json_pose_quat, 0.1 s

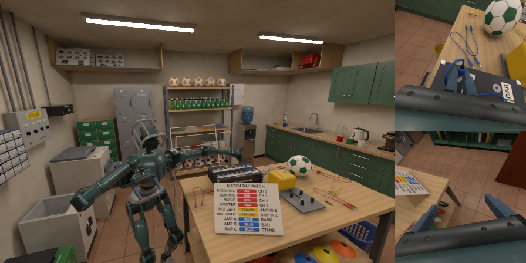R 412 -198 333, 72 7 -70, 10 -100 -1, 110. L 362 931 145, 33 76 -57, 91 -40 -1, 12. Base. Camera 1168 -554 862, -71 67 -23, 69 72 -1
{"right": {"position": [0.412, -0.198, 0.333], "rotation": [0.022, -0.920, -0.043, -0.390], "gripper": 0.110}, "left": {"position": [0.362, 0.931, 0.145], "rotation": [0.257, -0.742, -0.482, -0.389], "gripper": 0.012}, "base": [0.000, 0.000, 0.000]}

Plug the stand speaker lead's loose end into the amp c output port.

{"left": {"position": [0.362, 0.931, 0.137], "gripper": 0.000}}
